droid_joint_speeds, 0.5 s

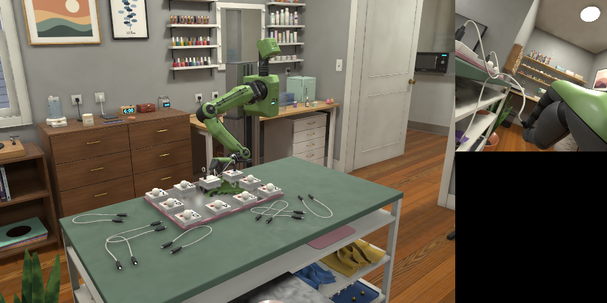R joints -56 76 112 -111 159, 165 -635 782, -1 -72 -70, -30 -66 69, 0, tips 15 37 124, 16 59 125, 7 45 63, -10 43 56. Torso joints 588. Base. Camera 1231 -1893 1415, -59 76 -29, 79 61 -2

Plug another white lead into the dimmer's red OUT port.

[0.00, 0.00, 0.00, 0.00, 0.00, 1.00, 0.000, 0.000, 0.000, 0.000, 0.000, 0.000, 0.000, 0.000, 0.000, 0.000, 0.000, 0.000, 0.100, 0.000, 0.000, 0.000]
